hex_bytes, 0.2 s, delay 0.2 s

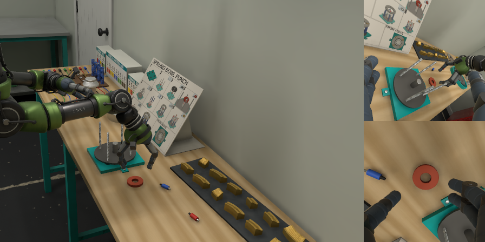R -92 707 1080, 0 100 0, -100 0 2, 69, tips 0 -43 145, 12 43 147, -12 43 147. L -292 586 1340, 94 24 -26, -5 -64 -76, 126, tips 0 75 145, 12 -74 147, -12 -74 147. Base. Camera 783, 4 44 90, 100 -9 0

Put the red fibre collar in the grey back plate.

80480587B80080080073C800800800800800800800800800800800800800800800000800800800800800800800800800800800800
